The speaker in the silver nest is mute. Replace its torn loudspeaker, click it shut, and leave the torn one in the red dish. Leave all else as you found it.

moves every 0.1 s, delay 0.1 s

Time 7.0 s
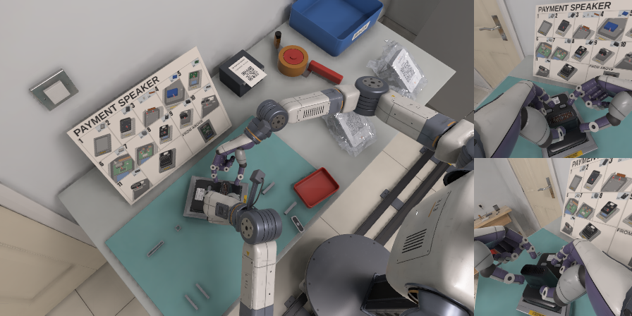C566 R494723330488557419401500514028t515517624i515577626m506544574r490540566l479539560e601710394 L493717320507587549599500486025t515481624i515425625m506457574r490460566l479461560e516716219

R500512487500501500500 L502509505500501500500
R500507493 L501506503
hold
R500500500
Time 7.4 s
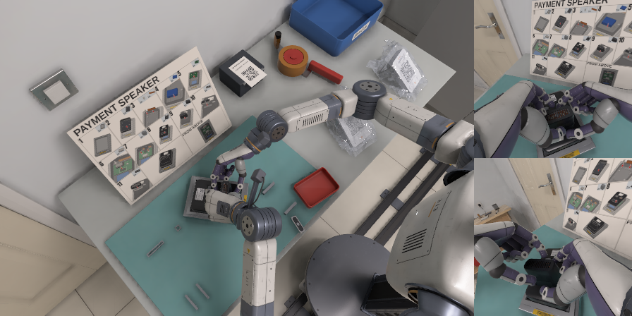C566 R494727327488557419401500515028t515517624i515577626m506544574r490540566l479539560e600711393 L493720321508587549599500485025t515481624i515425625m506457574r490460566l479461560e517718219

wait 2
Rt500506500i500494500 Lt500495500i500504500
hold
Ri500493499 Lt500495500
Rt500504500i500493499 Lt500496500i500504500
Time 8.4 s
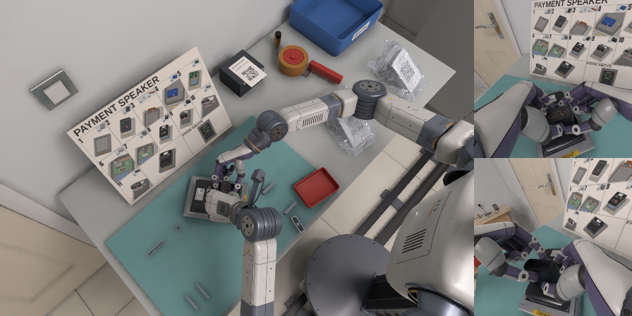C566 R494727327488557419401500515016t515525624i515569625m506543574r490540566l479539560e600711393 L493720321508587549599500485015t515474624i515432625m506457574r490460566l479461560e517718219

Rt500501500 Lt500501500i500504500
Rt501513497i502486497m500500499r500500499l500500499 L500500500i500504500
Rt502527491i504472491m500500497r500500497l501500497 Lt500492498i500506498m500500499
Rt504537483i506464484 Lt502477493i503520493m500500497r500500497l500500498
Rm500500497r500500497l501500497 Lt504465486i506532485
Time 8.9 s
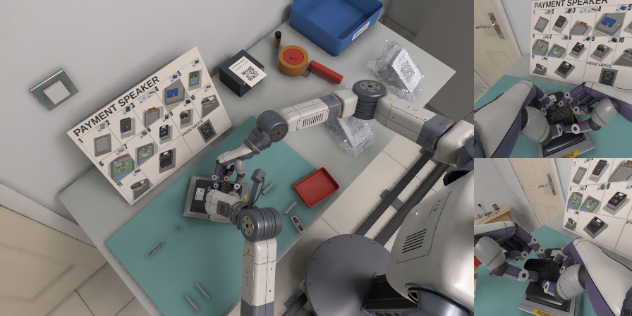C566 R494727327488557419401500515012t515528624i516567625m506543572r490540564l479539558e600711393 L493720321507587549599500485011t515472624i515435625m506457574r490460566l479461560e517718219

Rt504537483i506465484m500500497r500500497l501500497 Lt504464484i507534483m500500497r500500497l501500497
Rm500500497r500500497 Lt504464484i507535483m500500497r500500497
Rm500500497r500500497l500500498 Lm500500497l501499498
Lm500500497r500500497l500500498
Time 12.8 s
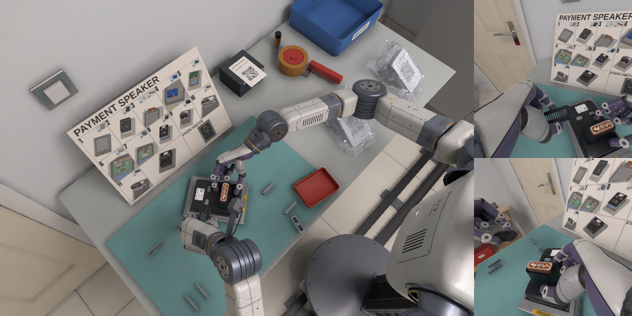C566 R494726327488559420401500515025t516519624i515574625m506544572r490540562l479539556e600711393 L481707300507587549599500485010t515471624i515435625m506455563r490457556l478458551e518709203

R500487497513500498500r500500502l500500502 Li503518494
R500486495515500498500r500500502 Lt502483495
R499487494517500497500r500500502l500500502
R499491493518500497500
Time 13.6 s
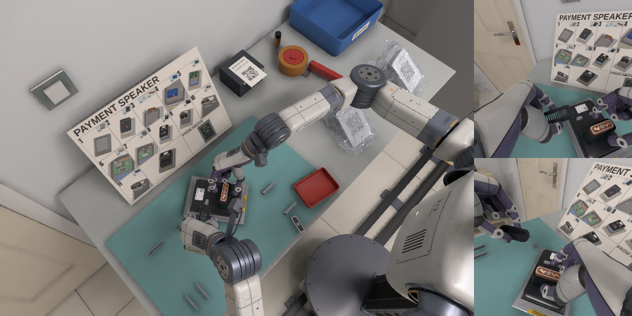C566 R494720323492586449401500515024t516520624i515573625m506543574r490540566l478539560e591692391 L481707300507587549599500485011t515471624i515435625m506455563r490457556l478458551e518709203

hold
hold
hold
Rt500505500i500496500
hold
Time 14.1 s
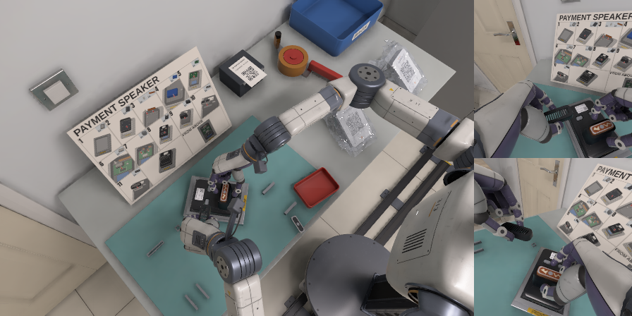C566 R494720323493588453401500515024t516520624i515573625m506543574r490540566l478539560e589689389 L481707300507587549599500485011t515471624i515435625m506455563r490457556l478458551e518709203

Ri500496500
Rt499504500i499496500
Rt499504500i499496500
Ri500496500
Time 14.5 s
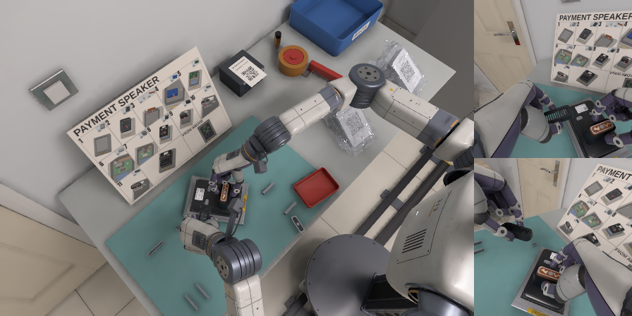C566 R493720323493588453401500515016t515525624i515569625m506543574r490540566l478539560e589689389 L481707300507587549599500485011t515471624i515435625m506455563r490457556l478458551e518709203

Rt500504500i500495500
Rt500504500i500495500
Rt500504500i500499500
Rt500502500i500501500
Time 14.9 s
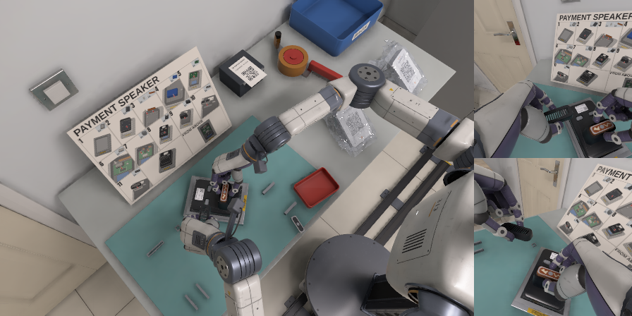C566 R493720323493588453401500515010t515529624i515565626m506543574r490540566l478539560e589689389 L481707300507587549599500485011t515471624i515435625m506455563r490457556l478458551e518709203

R500501500t500505498i501492498
Rt500506498i501490497m500500498r500501498l501501498
R499500500i501490498m500500497r500500497
R500496500t500506498m500500497r500500497l501500497
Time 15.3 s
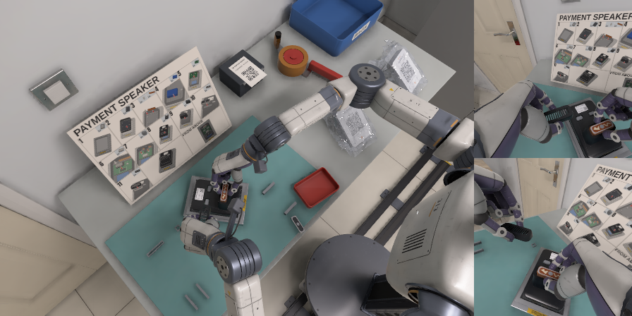C566 R493720323493588453401500515005t515532624i515562625m506543573r490540565l479539558e589689389 L481707300507587549599500485011t515471624i515435625m506455563r490457556l478458551e518709203

R500492500t501507498i501493498m500500497r500500497l500500498
R500488499t501509498i501492498m500500497r500500497l500500498e499490500
R502487499500499500500t501506499i501494498m500500497r500500497l500500498
R511490501501496500500m500500497r500500497l500501498
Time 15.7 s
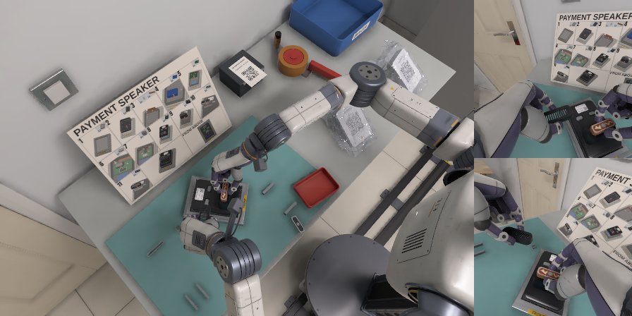C566 R493717323493588453401500515004t515533624i515561625m507543569r490540561l479540556e589688389 L481707300507587549599500485011t515471624i515435625m506455563r490457556l478458551e518709203

R521494504500492500500m500500497l500501498
R533498506500489500500m500500497r500501498l500501498
R541500507500487500500
R547504508500486500500m500501498l500501498
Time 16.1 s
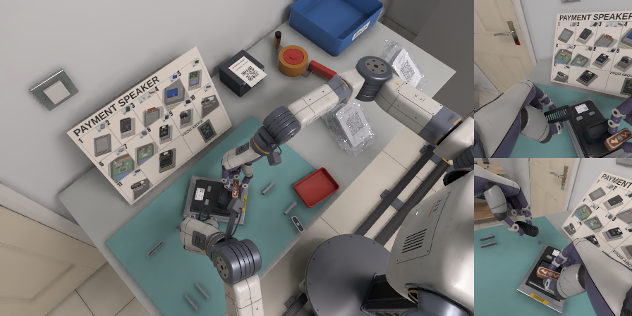C566 R505715324499588453400500502005t515532624i516561625m507543565r491541558l478541553e596688396 L481707300508587549599500485011t515471624i515435625m506455563r490457556l478458551e518709203

R550508508500486499500t501508498i501493498r499501499
R551513508500486499500t501510497i502491497e535510522
R551515507500487500500t501511497i502489497m500501499r499501499e536509520 Lt501482495
R551518507500488500500t501513496i502488496r500501499e539512519
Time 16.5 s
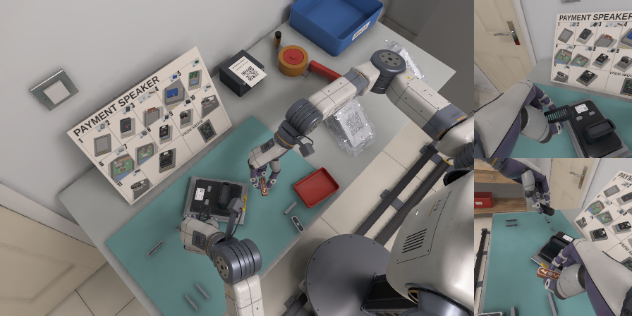C566 R523718327507589454401500485005t516533624i516561625m507545564r490542557l478542551e606691403 L481707300508587549599500485011t515471624i515435625m506455563r490457556l478458551e518709203

R551518507499488499500t501514495i501486495e538511516
R551518508499488499500t502515495i502485495r500501499
R551518508500488499500t502515495
R548517507500489500500
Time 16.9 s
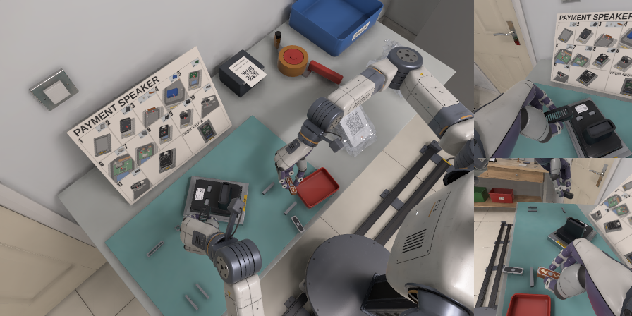C566 R543725330514588455405500470004t516534624i516561625m507545563r490543556l478542551e622695410 L481707300508587549599500485011t515471624i515435625m506455563r490457556l478458551e518709203

R546516506500489499500
R539513505500491499500
R529510505500493499500t501513496i502486495
R516506503500496500500t501512496i501488496
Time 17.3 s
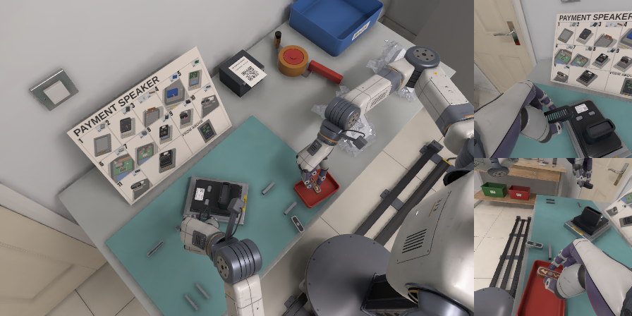C566 R561731333520588458409500458004t516534624i516560625m507545563r490543556l478542551e637698413 L481707300508587549599500485011t515471624i515435625m506455563r490457556l478458551e518709203

Rt501507498i501493498
Rt501506498i501494498
hold
hold
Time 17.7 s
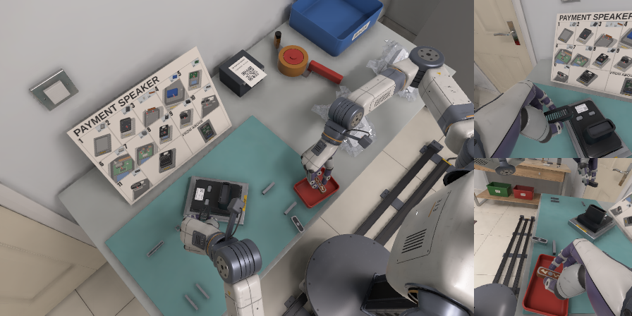C566 R563732333521588458410500456005t516533624i516561625m507545563r490543556l478542551e641698414 L481707300508587549599500485011t515471624i515435625m506455563r490457556l478458551e518709203

R500505500
R499510501
R499514501
R499514501
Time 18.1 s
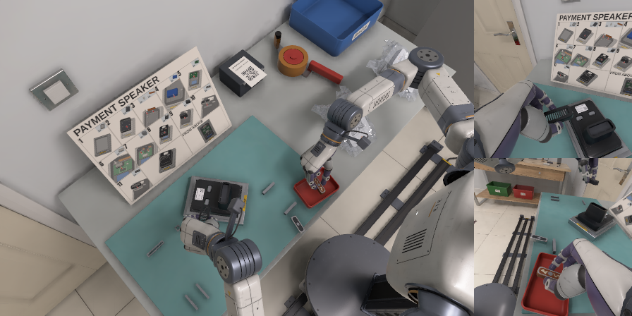C566 R563735333521588458410500455005t516533624i516561625m507545563r490543556l478542551e641700414 L481707300507587549599500485011t515471624i515435625m506455563r490457556l478458551e518709203

R499513500
R499512500
R500509500
R500506500
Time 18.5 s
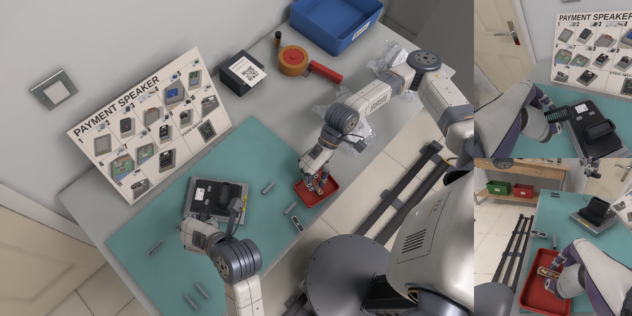C566 R563740333521588458410500455005t516533624i516561625m507545563r490543556l478542551e641702413 L481707300507587549599500485011t515471624i515435625m506455563r490457556l478458551e518709203

hold
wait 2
Rt500503499i500497499
Rt500501500i500499500
Rt500498500i500502500
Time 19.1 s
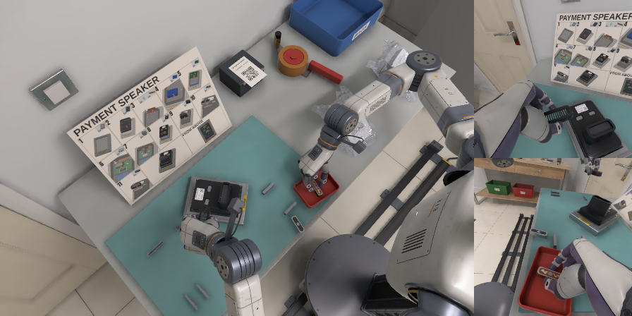C566 R563740333521588458410500456006t516532624i516561625m507545563r490543556l478542551e641702413 L481707300507587549599500485011t515471624i515435625m506455563r490457556l478458551e518709203

Rt500496500i500504500
Rt500493500i500507500m500500502r500499502l500499501
Rm500498506r500498504l500499504
Rm500499504r500499503l500499503
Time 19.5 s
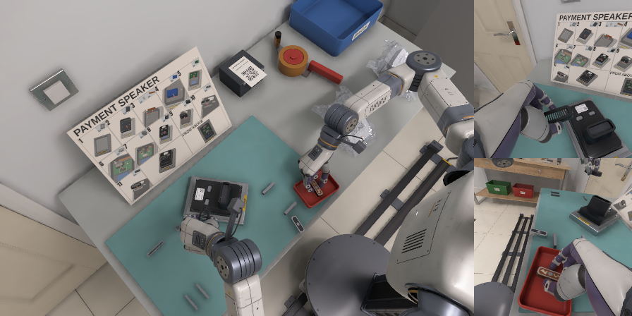C566 R563740333521588458410500456012t515528624i515565625m507545563r490543556l478541551e641702413 L481707300507587549599500485011t515471624i515435625m506455563r490457556l478458551e518709203

Rm500500506r500499506l501499505
R500494500m500500506l500500503
R500484500i500501500m500500502r500499505l500500503e499491502
R499478498m499500502r500500502l500500502e494488501
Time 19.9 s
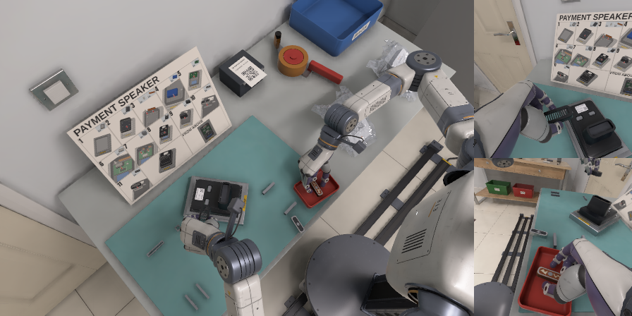C566 R563740333521588458410500456017t515525624i515569625m507544571r490541563l478540557e641702413 L481707300507587549599500485011t515471624i515435625m506455563r490457556l478458551e518709203

R497480495500499500500m499500502r500500502
R492484488
R486486481501498500500
R481489473l501499501
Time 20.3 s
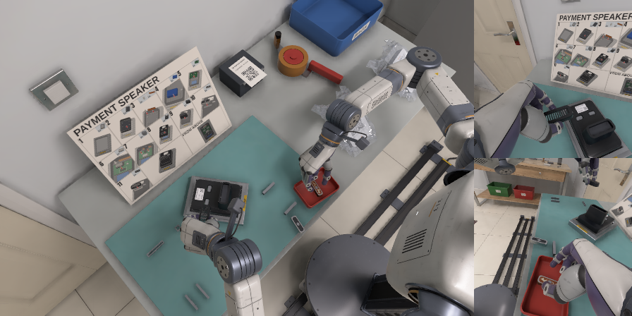C566 R561732331521588458411500455017t515524624i516570625m506544574r490540566l478540559e638698413 L481707300507587549599500485011t515471624i515435625m506455563r490457556l478458551e518709203

R476494466501498501500
R474501463501498501500 Lt501482494i503517495
R474506463501498501500e455502482
R478508469501498501500
